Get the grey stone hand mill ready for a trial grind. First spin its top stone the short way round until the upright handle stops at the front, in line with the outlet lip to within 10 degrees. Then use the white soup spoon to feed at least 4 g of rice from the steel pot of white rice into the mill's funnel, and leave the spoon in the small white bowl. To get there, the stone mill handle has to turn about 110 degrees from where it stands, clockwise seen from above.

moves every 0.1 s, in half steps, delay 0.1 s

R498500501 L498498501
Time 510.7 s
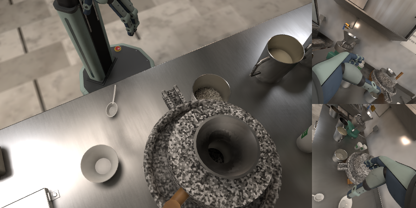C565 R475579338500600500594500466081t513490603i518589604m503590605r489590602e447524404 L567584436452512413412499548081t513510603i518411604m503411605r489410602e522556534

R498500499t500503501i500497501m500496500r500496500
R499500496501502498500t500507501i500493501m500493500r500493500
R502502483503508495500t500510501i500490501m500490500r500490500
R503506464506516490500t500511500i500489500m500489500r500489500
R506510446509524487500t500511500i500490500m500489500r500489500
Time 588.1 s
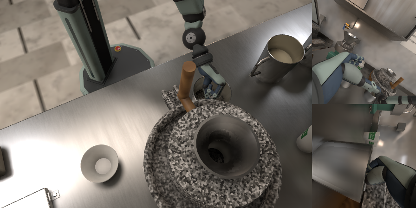C565 R538667336478568430591488460000t512537602i515544605m504527564r492534549e498576392 L568584436452512413412499548081t513510603i518411604m503411605r489410602e521556535

hold
hold
hold
hold
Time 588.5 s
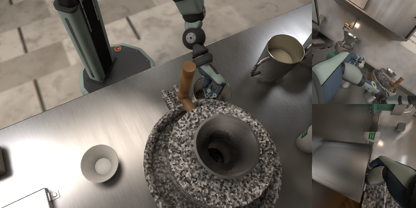C565 R538667336478568430591488460000t512537602i515544605m504527564r492534549e498576392 L568584436452512413412499548081t513510603i518411604m503411605r489410602e521556535

hold
hold
hold
hold
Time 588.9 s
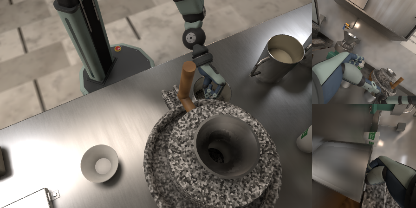C565 R538667336478568430591488460000t512537602i515544605m504527564r492534549e498576392 L568584436452512413412499548081t513510603i518411604m503411605r489410602e521556535

hold
hold
hold
hold
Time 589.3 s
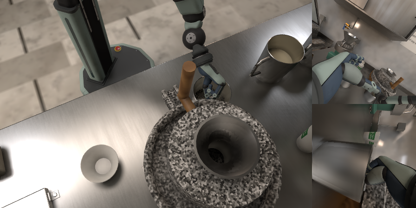C565 R538667336478568430591488460000t512537602i515544605m504527564r492534549e498576392 L568584436452512413412499548081t513510603i518411604m503411605r489410602e521556535

hold
hold
hold
hold
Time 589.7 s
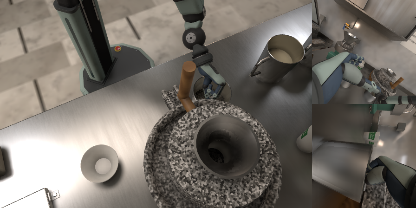C565 R538667336478568430591488460000t512537602i515544605m504527564r492534549e498576392 L568584436452512413412499548081t513510603i518411604m503411605r489410602e521556535

hold
hold
hold
hold
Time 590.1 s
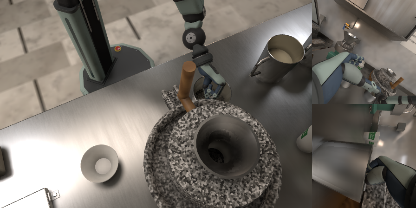C565 R538667336478568430591488460000t512537602i515544605m504527564r492534549e498576392 L568584436452512413412499548081t513510603i518411604m503411605r489410602e521556535

hold
hold
hold
hold
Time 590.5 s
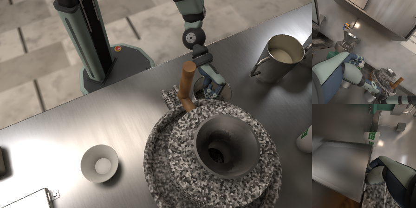C565 R538667336478568430591488460000t512537602i515544605m504527564r492534549e498576392 L568584436452512413412499548081t513510603i518411604m503411605r489410602e521556535

hold
hold
hold
Rm500500501
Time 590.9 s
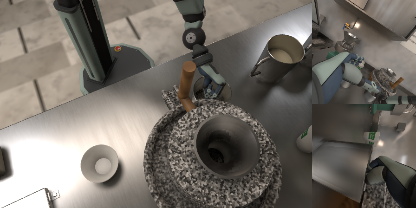C565 R538667336478568430591488460000t512537602i515544605m504527564r492534549e498576392 L568584436452512413412499548081t513510603i518411604m503411605r489410602e521556535

hold
hold
Rm500500499
Rm500500499
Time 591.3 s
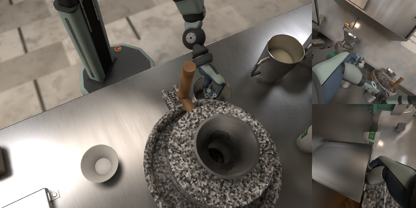C565 R538667336478568430591488460000t512537602i514544605m504527564r492534549e498576392 L568584436452512413412499548081t513510603i518411604m503411605r489410602e521556535

Rm500499500
Rm500500501
hold
hold
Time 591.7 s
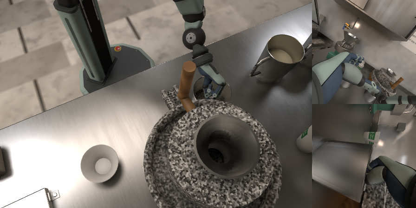C565 R538667336478568430591488460000t512537602i514544605m504527564r492534549e498576392 L568584436452512413412499548081t513510603i518411604m503411605r489410602e521556535

R498500499503500497500
R498500499505498495500
R496504499509498489500
R493506498514500484500
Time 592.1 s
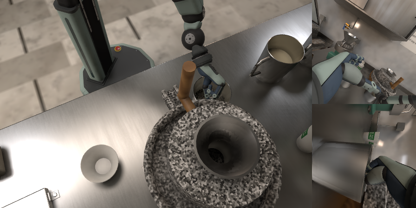C565 R538668336481571432591486461000t512537602i514544605m504528564r492534549e498576391 L568584436452512413412499548081t513510603i518411604m503411605r489410602e521556535

R493508496518502483500
R493510496520502482500
R495508495517502481500
R493508496515502479500
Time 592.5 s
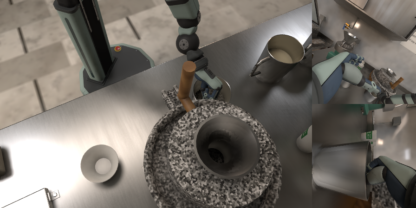C565 R537670336489580441589481458000t512537602i514544605m504528564r492534549e495573385 L568584436452512413412499548081t513510603i518411604m503411605r489410602e521556534

R493508496513504480500
R493506498514508482500
R494504502510514485500
R497500503506518486500
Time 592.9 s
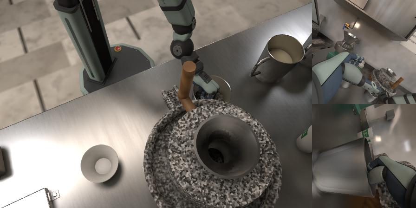C565 R537672335500587451582472450000t512537602i514544605m504528564r492534549e492572379 L568584436452512413412499548081t513510603i518411604m503411605r489410602e521556534

R497498503504514491500
R496498501501508496500
hold
R498498501
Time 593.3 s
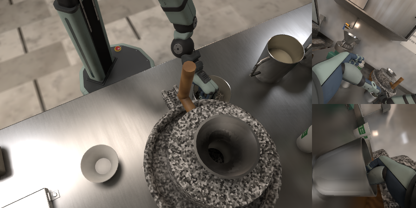C565 R536672335501588453576469442000t512537602i514544605m504528564r492534549e493574378 L568584436452512413412499548081t513510603i518411604m503411605r489410602e521556534

hold
hold
hold
hold
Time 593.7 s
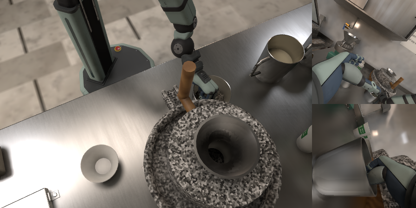C565 R536672335500588453576469443000t512537602i514544605m504528564r492534549e493574378 L568584436452512413412499548081t513510603i518411604m503411605r489410602e521556534

hold
hold
hold
hold
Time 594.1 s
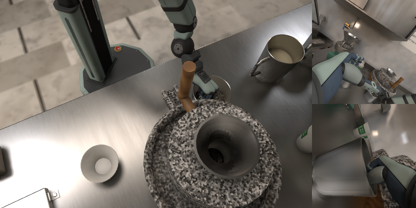C565 R536672335500588453576469443000t512537602i514544605m504528564r492534549e493574378 L568584436452512413412499548081t513510603i518411604m503411605r489410602e521556534

hold
hold
hold
hold
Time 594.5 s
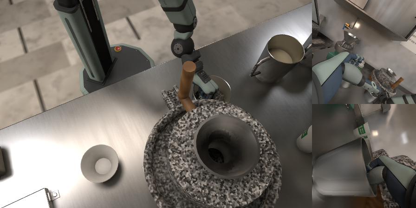C565 R536672335500588453576469443000t512537602i514544605m504528564r492534549e493574378 L568584436452512413412499548081t513510603i518411604m503411605r489410602e521556534

hold
hold
hold
hold
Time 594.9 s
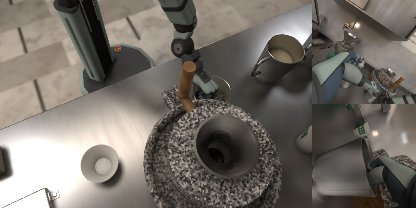C565 R536672335500588453576469443000t512537602i514544605m504528564r492534549e493574378 L568584436452512413412499548081t513510603i518411604m503411605r489410602e521556534

hold
hold
hold
hold
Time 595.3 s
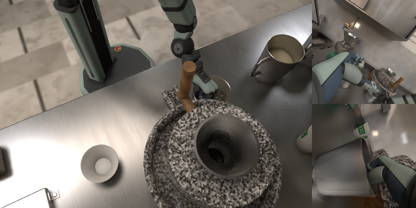C565 R536672335500588453576469443000t512537602i514544605m504528564r492534549e493574378 L568584436452512413412499548081t513510603i518411604m503411605r489410602e521556534

hold
hold
hold
hold
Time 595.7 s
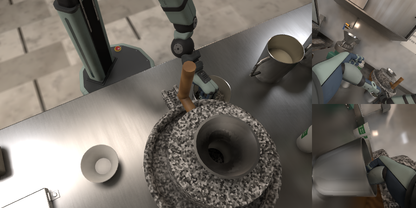C565 R536672335500588453576469443000t512537602i514544605m504528564r492534549e493574378 L568584436452512413412499548081t513510603i518411604m503411605r489410602e521556534

hold
hold
hold
hold
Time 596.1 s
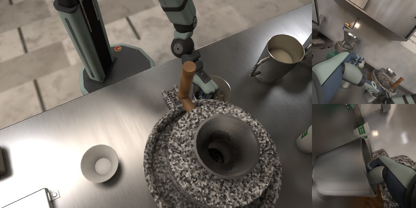C565 R536672335500588453576469443000t512537602i514544605m504528564r492534549e493574378 L568584436452512413412499548081t513510603i518411604m503411605r489410602e521556534

hold
hold
hold
hold
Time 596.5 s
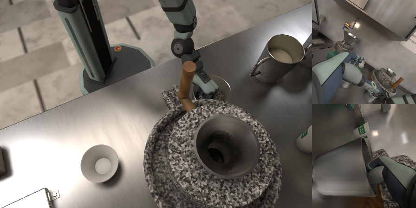C565 R536672335500588453576469443000t512537602i514544605m504528564r492534549e493574378 L568584436452512413412499548081t513510603i518411604m503411605r489410602e521556534

hold
hold
hold
hold
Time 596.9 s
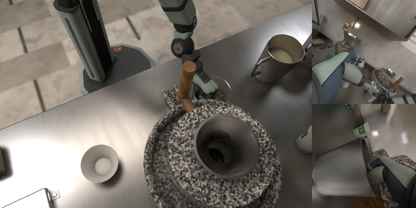C565 R536672335500588453576469443000t512537602i514544605m504528564r492534549e493574378 L568584436452512413412499548081t513510603i518411604m503411605r489410602e521556534

hold
hold
hold
hold
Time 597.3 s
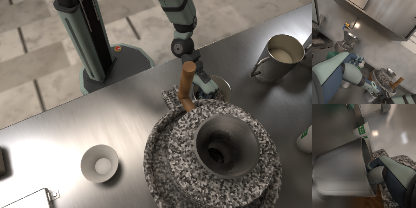C565 R536672335500588453576469443000t512537602i514544605m504528564r492534549e493574378 L568584436452512413412499548081t513510603i518411604m503411605r489410602e521556534

hold
hold
hold
hold
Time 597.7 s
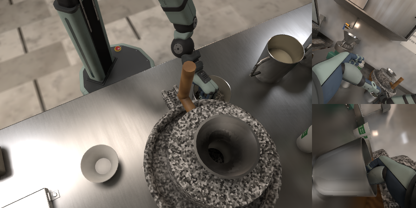C565 R536672335500588453576469443000t512537602i514544605m504528564r492534549e493574378 L568584436452512413412499548081t513510603i518411604m503411605r489410602e521556534

hold
hold
hold
hold
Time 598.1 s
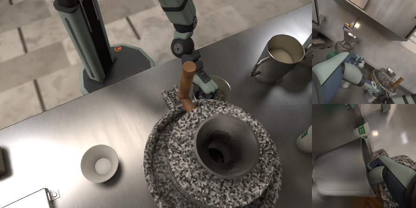C565 R536672335500588453576469443000t512537602i514544605m504528564r492534549e493574378 L568584436452512413412499548081t513510603i518411604m503411605r489410602e521556534

hold
hold
hold
hold
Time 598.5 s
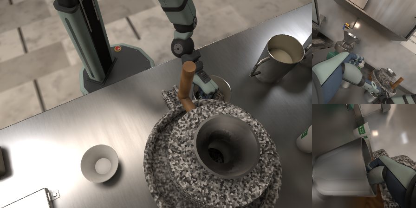C565 R536672335500588453576469443000t512537602i514544605m504528564r492534549e493574378 L568584436452512413412499548081t513510603i518411604m503411605r489410602e521556534

hold
hold
hold
hold
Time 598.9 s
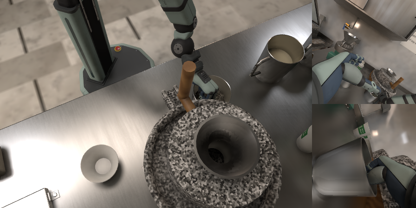C565 R536672335500588453576469443000t512537602i514544605m504528564r492534549e493574378 L568584436452512413412499548081t513510603i518411604m503411605r489410602e521556534

hold
hold
hold
hold
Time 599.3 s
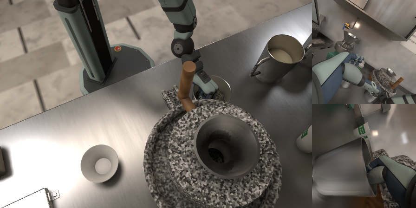C565 R536672335500588453576469443000t512537602i514544605m504528564r492534549e493574378 L568584436452512413412499548081t513510603i518411604m503411605r489410602e521556534

hold
hold
hold
hold
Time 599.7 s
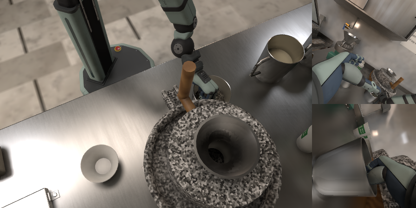C565 R536672335500588453576469443000t512537602i514544605m504528564r492534549e493574378 L568584436452512413412499548081t513510603i518411604m503411605r489410602e521556534

hold
hold
hold
hold
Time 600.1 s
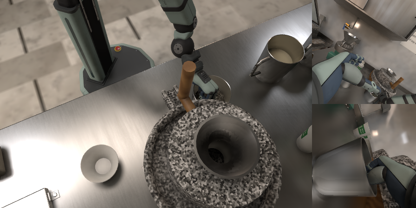C565 R536672335500588453576469443000t512537602i514544605m504528564r492534549e493574378 L568584436452512413412499548081t513510603i518411604m503411605r489410602e521556534

hold
hold
hold
hold
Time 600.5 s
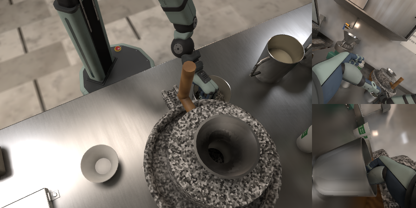C565 R536672335500588453576469443000t512537602i514544605m504528564r492534549e493574378 L568584436452512413412499548081t513510603i518411604m503411605r489410602e521556534

R500498500499498498500
R501496502499494496500
R502494501495488491500
R506492498492482488500
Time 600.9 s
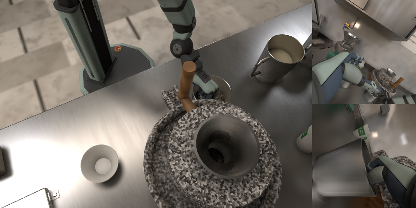C565 R537672336504588452577467445000t512537602i514544605m504528564r492534549e493574378 L568584436452512413412499548081t513510603i518411604m503411605r489410602e521556534

R504492501490480486500
R504490499489480484500
R504488499491482484500
R502484499491486484500
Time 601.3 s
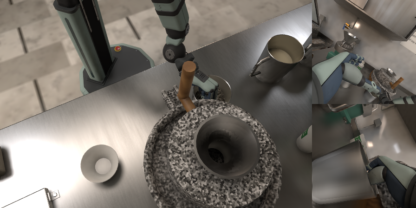C565 R539670335521583448580455460000t512537602i515544605m504528564r492534549e493575378 L568584436452512413412499548081t513510603i518411604m503411605r489410602e521556534

R498484501493496483500
R494486500498504484500
R494488500499506490500
R496492501500506494500
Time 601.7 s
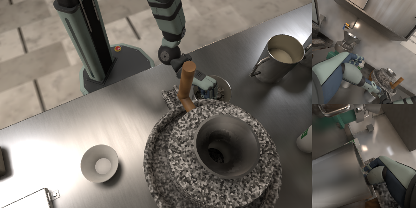C565 R539667335531578445575445463000t512538602i515544605m504528564r492534549e492576375 L568584436452512413412499548081t513510603i518411604m503411605r489410602e521556535

hold
R498498501
hold
hold
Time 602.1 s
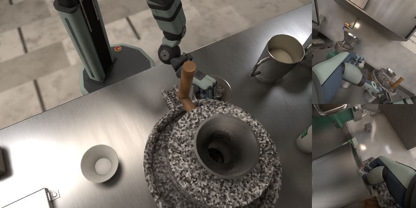C565 R539666335531577445573443462000t512537602i515544605m504528564r492534549e491577373 L568584436452512413412499548081t513510603i518411604m503411605r489410602e521556534

hold
hold
hold
hold
